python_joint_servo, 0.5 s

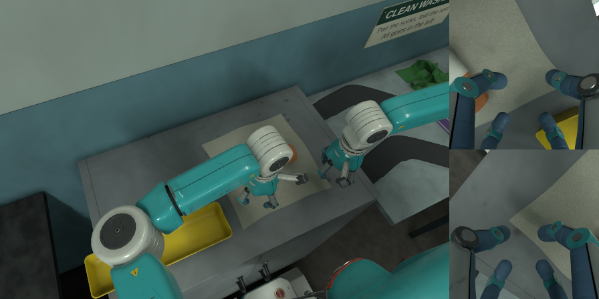R joints 76 55 -75 121 -94 83 -100, 372 -175 73, -1 1 -100, 100 2 -1, 41, tips 0 -28 123, 28 0 123, 0 27 123, -28 0 123. L joints 75 27 -65 101 -101 96 -81, 397 39 81, 0 -1 -100, -97 -23 0, 56, tips 0 37 123, 32 0 124, 0 -32 124, -31 0 123. Torso joints 496. Camera 176 240 771, 46 -22 -86, -41 -91 2
right.servo_j([1.325, 0.957, -1.310, 2.107, -1.642, 1.453, -1.743])
right.gripper.move(0.041)
right.move_thumb(0.000, -0.028, 0.123)
right.move_index(0.028, 0.000, 0.123)
right.move_middle(0.000, 0.027, 0.123)
right.move_ring(-0.028, 0.000, 0.123)
left.servo_j([1.313, 0.472, -1.142, 1.763, -1.758, 1.680, -1.410])
left.gripper.move(0.056)
left.move_thumb(0.000, 0.037, 0.123)
left.move_index(0.032, 0.000, 0.124)
left.move_middle(0.000, -0.032, 0.124)
left.move_ring(-0.031, 0.000, 0.123)
torso.move(0.496)

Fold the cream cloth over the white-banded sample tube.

right.servo_j([1.309, 0.929, -1.327, 2.101, -1.684, 1.438, -1.722])
right.gripper.move(0.042)
right.move_index(0.027, 0.000, 0.123)
right.move_middle(0.000, 0.028, 0.123)
right.move_ring(-0.027, 0.000, 0.123)
left.servo_j([1.244, 0.576, -1.177, 1.957, -1.775, 1.654, -1.549])
left.gripper.move(0.042)
left.move_thumb(0.000, 0.028, 0.123)
left.move_index(0.028, 0.000, 0.124)
left.move_middle(0.000, -0.027, 0.124)
left.move_ring(-0.028, 0.000, 0.123)
